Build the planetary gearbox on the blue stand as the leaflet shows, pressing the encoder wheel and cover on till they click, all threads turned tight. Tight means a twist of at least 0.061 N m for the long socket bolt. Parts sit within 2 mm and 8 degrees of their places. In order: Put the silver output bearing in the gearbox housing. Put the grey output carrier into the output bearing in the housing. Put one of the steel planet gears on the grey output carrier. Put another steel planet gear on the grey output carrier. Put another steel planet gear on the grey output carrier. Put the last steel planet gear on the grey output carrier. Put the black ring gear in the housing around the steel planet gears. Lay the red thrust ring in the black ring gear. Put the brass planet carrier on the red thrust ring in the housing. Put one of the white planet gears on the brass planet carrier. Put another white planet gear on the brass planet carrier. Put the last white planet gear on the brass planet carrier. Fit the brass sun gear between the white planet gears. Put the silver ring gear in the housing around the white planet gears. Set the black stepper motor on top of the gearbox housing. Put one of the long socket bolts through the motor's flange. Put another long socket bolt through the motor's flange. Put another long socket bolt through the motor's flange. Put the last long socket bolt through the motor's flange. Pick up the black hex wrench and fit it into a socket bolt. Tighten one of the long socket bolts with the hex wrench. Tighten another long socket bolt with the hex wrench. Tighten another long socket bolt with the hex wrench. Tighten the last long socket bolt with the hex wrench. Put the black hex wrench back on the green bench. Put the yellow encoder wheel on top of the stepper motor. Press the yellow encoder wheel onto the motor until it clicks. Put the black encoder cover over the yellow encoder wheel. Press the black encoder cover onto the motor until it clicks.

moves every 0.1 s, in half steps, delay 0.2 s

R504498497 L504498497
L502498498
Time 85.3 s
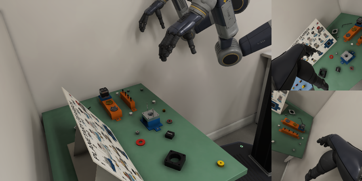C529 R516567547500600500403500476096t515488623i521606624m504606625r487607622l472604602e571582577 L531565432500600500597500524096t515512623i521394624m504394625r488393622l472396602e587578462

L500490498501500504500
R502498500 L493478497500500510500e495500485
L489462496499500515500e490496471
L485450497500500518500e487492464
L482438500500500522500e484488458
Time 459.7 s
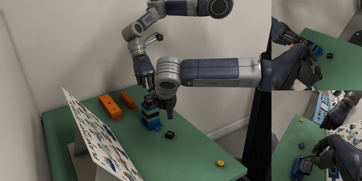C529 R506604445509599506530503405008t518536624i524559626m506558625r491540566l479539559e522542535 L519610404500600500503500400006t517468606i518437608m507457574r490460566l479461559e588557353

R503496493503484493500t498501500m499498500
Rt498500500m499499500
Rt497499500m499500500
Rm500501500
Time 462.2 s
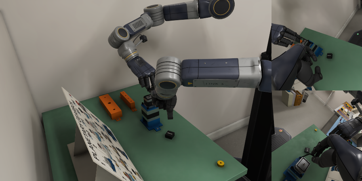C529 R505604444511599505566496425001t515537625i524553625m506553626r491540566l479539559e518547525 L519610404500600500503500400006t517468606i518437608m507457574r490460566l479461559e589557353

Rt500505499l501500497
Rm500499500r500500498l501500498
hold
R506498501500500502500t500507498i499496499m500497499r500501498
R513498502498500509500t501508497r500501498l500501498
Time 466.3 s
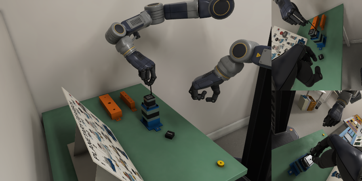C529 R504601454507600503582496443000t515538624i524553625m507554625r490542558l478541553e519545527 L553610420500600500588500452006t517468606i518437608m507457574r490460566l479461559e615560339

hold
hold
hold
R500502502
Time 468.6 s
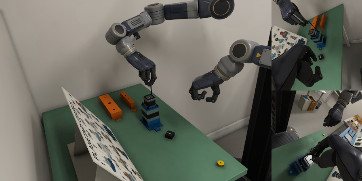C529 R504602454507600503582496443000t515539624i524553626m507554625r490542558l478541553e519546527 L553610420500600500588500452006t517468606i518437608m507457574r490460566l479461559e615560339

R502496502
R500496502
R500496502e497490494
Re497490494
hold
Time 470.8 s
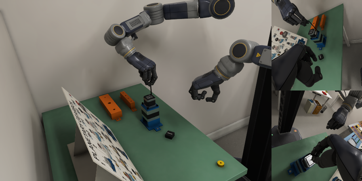C529 R504602454506600504590496456000t515539624i524553626m507554625r490542558l478541553e518545524 L553610421500600500588500452006t517468606i518437608m507457574r490460566l479461559e615560339

R495500505500538502500e509498533
R493498507500558502500
R494498509498556500500
R499500504498518500500
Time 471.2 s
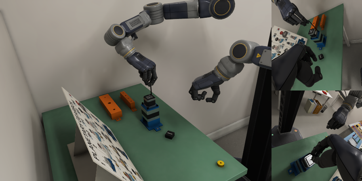C529 R504602454506600504585497448000t516539624i524554626m507554625r490542558l478541553e518544524 L553610420500600500588500452006t517468606i518437608m507457574r490460566l479461559e615560339

R506500497500480500500e491496477
R507500493500476500500
R503498495500490500500
hold
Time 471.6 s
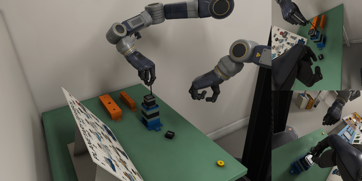C529 R504602455506600503581497442000t516539624i524554626m507554625r490542558l478541553e519545528 L553610421500600500588500452006t517468606i518437608m507457574r490460566l479461559e615560339

hold
hold
Rt500507498i499495498m499498499
R500500500500506500500
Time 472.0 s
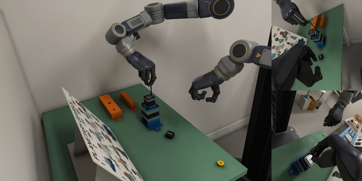C529 R504602455507600503582497443000t516539624i524554626m507554625r490542558l478541553e519545527 L553610421500600500588500452006t517468606i518437608m507457574r490460566l479461559e615560339

R498500502500518500500
hold
R504500501500498500500
R506500499500490500500
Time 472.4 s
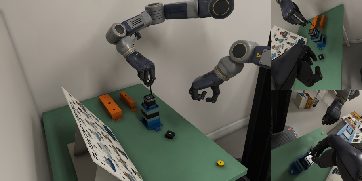C529 R503602455507600503578497437000t515538624i525553625m506555625r490542558l478541553e520545529 L552610420500600500588500452006t517468606i518437608m507457574r490460566l479461559e615560339

hold
hold
hold
hold
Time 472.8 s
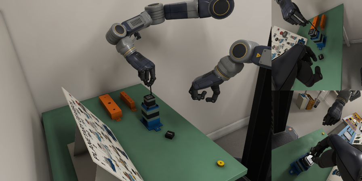C529 R504602455507600503580497440000t515538624i525553625m506555625r490542558l478541553e519546528 L552610420500600500588500452006t517468606i518437608m507457574r490460566l479461559e615560339

hold
Rt501506498i499498499m500498499
Rt500502500i500499500m500499500
Rt500499500i500501500m500501500
Rt500498500i500502500m500502500
Rt500497500i500503500m500504500
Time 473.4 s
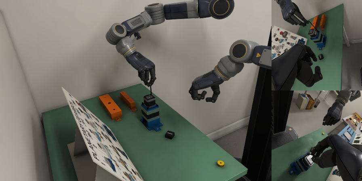C529 R504602455507600503580496440001t515538625i525554626m506555625r490542558l478541553e519546528 L553610420500600500588500452006t517468606i518437608m507457574r490460566l479461559e615560339

Rt500497500i500503500
Ri500504500m500502500r500500502l500500502
Rr500497503l500500503
Ri499502500r500497504l501498505
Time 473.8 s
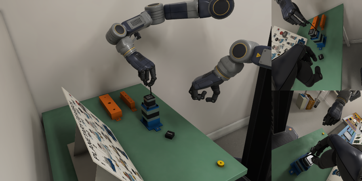C529 R504602455507600503580496440007t515535625i525556626m506558625r490542558l478541553e519546528 L553610420500600500588500452006t517468606i518437608m507457574r490460566l479461559e615560339

R504500499498502509500r500498504l500499503
R506502499494510513500r500500502
R506502499496534511500r500500502l500500502e519498543
R504500499499558504500r500500502
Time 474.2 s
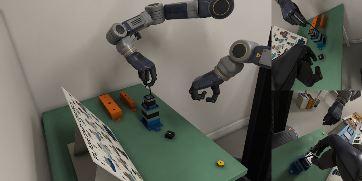C529 R504603455504600503580498440010t515534625i524559626m506559625r490539562l478540557e520546529 L552610420500600500588500452006t517468606i518437608m507457574r490460566l479461559e615560339

R498498502498584502500e535490566
R493500505498602502500r500501501l501499501e546474577
R490498510498602500500r500501501e544458567
R491498514498596500500r500501501e536442546
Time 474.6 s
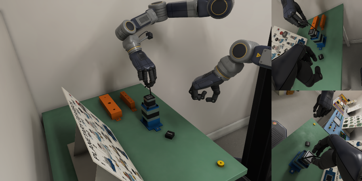C529 R503603454500600501549501413010t515534625i524559626m506559625r490539565l478540559e526545541 L553610420500600500588500452006t517468606i518437608m507457574r490460566l479461559e615560339

R494498513500584500500e525422526
R498498513500570500500t501501499e515414505
R500498510498560500500e510442498
R500498510498556500500e507486505
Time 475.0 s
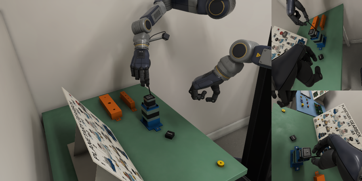C529 R501603457500600501480501402011t514534625i524559626m506559625r490540566l479539560e533532551 L553610421500600500588500452006t517468606i518437608m507457574r490460566l479461559e615560339

R502500512500560500500e502526510
R503500514500566500500e497538507
R503498514500570500500
R505498513500578500500
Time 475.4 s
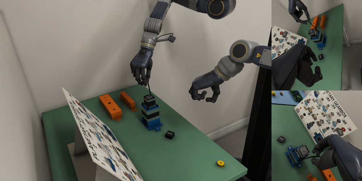C529 R501603459500600501440501420010t515534624i524559626m506559625r490540566l479539560e535527553 L553610420500600500588500452006t517468606i518437608m507457574r490460566l479461559e615560339

R509498515502592502500m501500501
R515500515502604502500t500501501e443532428
R519500513500612502500e436530404
R520500510502608500500e443534397
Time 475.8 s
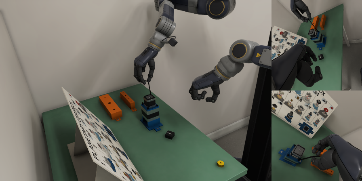C529 R502603463501600500406501467010t515534624i524559626m506560625r490540566l479539560e531535549 L553610421500600500588500452006t517468606i518437608m507457574r490460566l479461559e615560339

R520500506502592500500m499499499e457524407
R519498504504558499500e474508440
R513496502504500499500e496490491
R506492501502448500500t500501499e517474544
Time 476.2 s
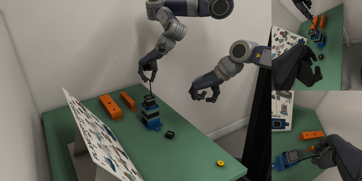C529 R505603465499600499409500542010t515534625i524559626m507560626r490540566l479539560e520541530 L552610420500600500588500452006t517468606i518437608m507457574r490460566l479461559e615560339

R507484503500410498500t500500499e542456588
R509482502502392498500e562456608
R507486503500390500500t500499500e576460607
R506492501500396500500
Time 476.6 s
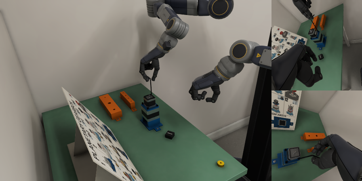C529 R507601464500600500401500515009t515535624i524559626m506559625r490540566l479539560e523536537 L553610420500600500588500452006t517468606i518437608m507457574r490460566l479461559e615560339

R504494501498412500500
R504498501498428500500
R502498502498438500500
R502498502498440500500
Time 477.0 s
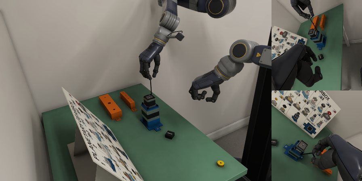C529 R508600465500600501418501443010t515534624i524559626m506559625r490540566l479539560e538528556 L553610421500600500588500452006t517468606i518437608m507457574r490460566l479461559e615560339

R501498504498442500500
R500496502500444500500
R500498502500442500500e497548507
R502498502498440500500
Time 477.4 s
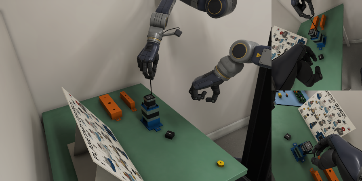C529 R508599465500600501451501413010t515534624i524559626m506559625r490540566l479539560e543523559 L553610420500600500588500452006t517468606i518437608m507457574r490460566l479461559e615560339

R503498504500426500500
R503498504500412500500e464564472
R502500502500398500500
R502500502500388500500e435528431
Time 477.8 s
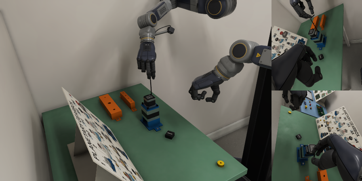C529 R508599466500600501496501400010t515534624i524559626m506559625r490540566l479539560e541536560 L552610421500600500588500452006t517468606i518437608m507457574r490460566l479461559e615560339

R500500502502384500500
R500500502502382500500e432498403
R500500502502392500500
R498498502502412502500e457490419
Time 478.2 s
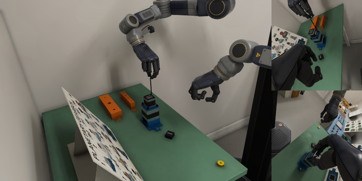C529 R508599467500600500570500428010t515534624i524559626m506559625r490540566l479539560e529543547 L552610421500600500588500452006t517468606i518437608m507457574r490460566l479461559e615560339

R500498502502440502500
R502498502502472502500
hold
hold
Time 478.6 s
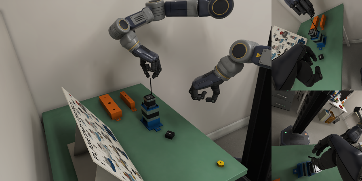C529 R508599467500600499599499485010t515534624i524559626m506559625r490540566l479539560e520542531 L553610420500600500588500452006t517468606i518437608m507457574r490460566l479461559e615560339

hold
R498506502500498500500
R497512505500496500500
R498516502
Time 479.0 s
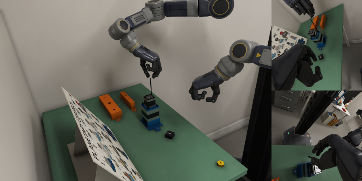C529 R508599467500600500599500488010t515534624i524559626m506559625r490540566l479539560e520542530 L553610421500600500588500452006t517468606i518437608m507457574r490460566l479461559e615560339

R502518502500504500500
R504512499500528502500e508506519
R506502499500558502500e519502543
R512498498500588500500
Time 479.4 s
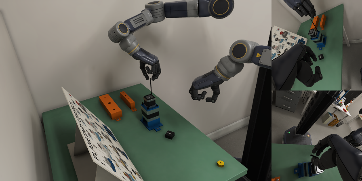C529 R507603467500600500599500489010t515534624i524559626m506559625r490540566l479539560e520544530 L552610420500600500588500452006t517468606i518437608m507457574r490460566l479461559e615560339

R521498494498608500500e555508591
R526498489498616500500e565500593
R528498484500616500500e568488585
R521498482498602500500e552476557
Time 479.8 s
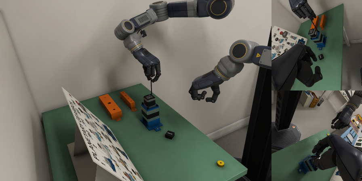C529 R509603467500600501576501434010t515534624i524559626m506559625r490540566l479539560e528545544 L552610420500600500588500452006t517468606i518437608m507457574r490460566l479461559e615560339

R517498480498586500500e534460536
R513498481498576502500e517426513
R509498484498566502500e506412497
R507498484498558500500e494420481
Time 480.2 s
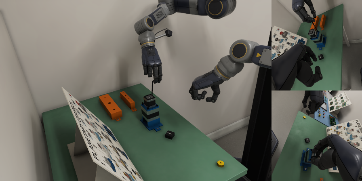C529 R513603463500600501509501400010t515534624i524559626m506559625r490540566l479539560e539539558 L553610421500600500588500452006t517468606i518437608m507457574r490460566l479461559e615560339

R505500485500552500500t500501500e488456480
R506500487500550500500e488506490
R506500487500554500500e485548497
R499498484500562500500
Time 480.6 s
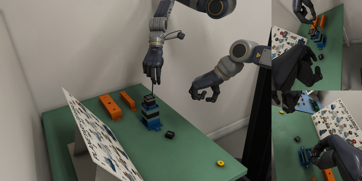C529 R514603460500600501465501406010t515534624i524559626m506559625r490540566l479539560e538524555 L553610420500600500588500452006t517468606i518437608m507457574r490460566l479461559e615560339

R493498483498568502500
R492498481498572502500
R488498480500590502500e436554411
R481498477502608500500e423540377
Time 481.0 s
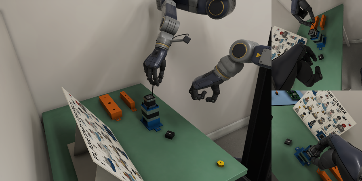C529 R514603456500600500428501431010t515534624i524559626m506559625r490540566l479539560e533535552 L553610421500600500588500452006t517468606i518437608m507457574r490460566l479461559e615560339

R476500480502616500500e433536356
R475500487502616502500m501500499e451524363
R479500496502602502500e468488388
R484498501502578502500e482472418
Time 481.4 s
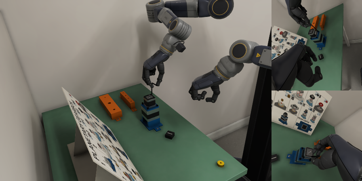C529 R509603452501600499400501498010t515534624i524559626m506559625r490540566l479539560e520544529 L552610420500600500588500452006t517468606i518437608m507457574r490460566l479461559e615560339

R492494502502522500500e494472471
R500492500502462500500m499499500e503470528
R505486503500418500500e517464574
R505480503500394500500e531460606
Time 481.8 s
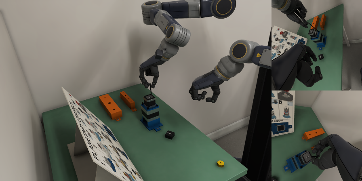C529 R506603451500600500412500548010t515534624i524559626m507560625r490540566l479539560e515541513 L553610420500600500588500452006t517468606i518437608m507457574r490460566l479461559e615560339

R507484503500386500500e546464619
R507490503500386500500e557472611
R507494503500400500500e553478592
R504496501498418498500
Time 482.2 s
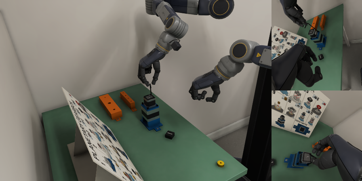C529 R506600451500600501402500479009t515535624i524559626m506559625r490540566l479539560e521533533 L553610421500600500588500452006t517468606i518437608m507457574r490460566l479461559e615560339

R504498501498428498500
R502500502498432500500
R500498502498436500500
R500496502498440500500
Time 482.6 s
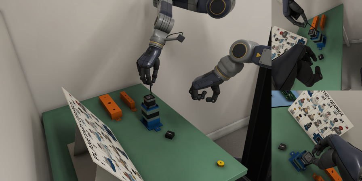C529 R507600452500600501436501423009t515535624i524559626m506559625r490540566l479539560e530528547 L553610420500600500588500452006t517468606i518437608m507457574r490460566l479461559e615560339

R502496502498438500500e502538508
R503498504500432500500
R500498502500424500500e483568485
R502498502500416498500
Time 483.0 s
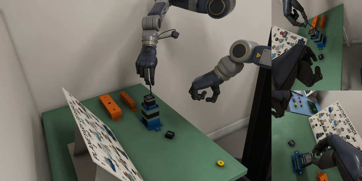C529 R507600452500600501477501403009t515535624i524559626m506559625r490540566l479539560e532531550 L552610420500600500588500452006t517468606i518437608m507457574r490460566l479461559e615560339

R503500504500404500500e463544446
R501502504500390500500
R500500502500384500500e446510401
R500500502502384500500
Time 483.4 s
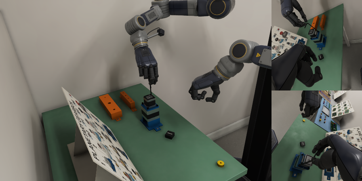C529 R507599453500600500539500408009t515535624i524559626m506559625r490540566l479539560e527543544 L552610421500600500588500452006t517468606i518437608m507457574r490460566l479461559e615560339

R498498502502398502500e462488401
R498498500502418502500
R500498502502450502500
R502498502
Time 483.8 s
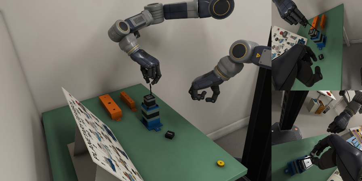C529 R507600453500600500594499466009t515535624i524559626m506559625r490540566l479539560e518544524 L552610420500600500588500452006t517468606i518437608m507457574r490460566l479461559e615560339

R500498502500496502500
hold
hold
R502506500500494500500
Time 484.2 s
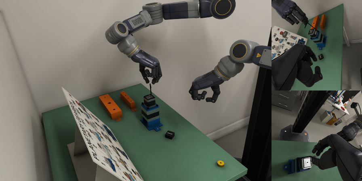C529 R506599453500600500599500488009t515535624i524559626m506559625r490540566l479539560e516543518 L553610420500600500588500452006t517468606i518437608m507457574r490460566l479461559e615560339

R502512500500486500500
R504516499
R502516500500500500500e499502494
R504510501500528500500e504502520
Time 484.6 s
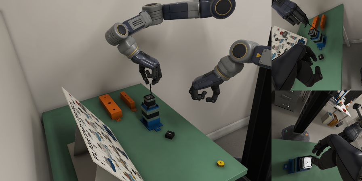C529 R506601453500600500600500494009t515535624i524559626m506559625r490540566l479539560e516544516 L553610420500600500588500452006t517468606i518437608m507457574r490460566l479461559e615560339

R504502501500560502500e512508551
R502500502500590502500
R494500503498608500500e535514593
R487498507498616500500
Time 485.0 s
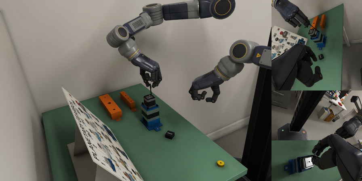C529 R506603453500600501596501473009t515535624i524559626m506559625r490540566l479539560e517545522 L552610420500600500588500452006t517468606i518437608m507457574r490460566l479461559e615560339

R483498509498618500500t500499500m500500501e549488592
R484498511498612500500e548474580
R487498515498606500500e546460566
R491498514498590502500e533436542
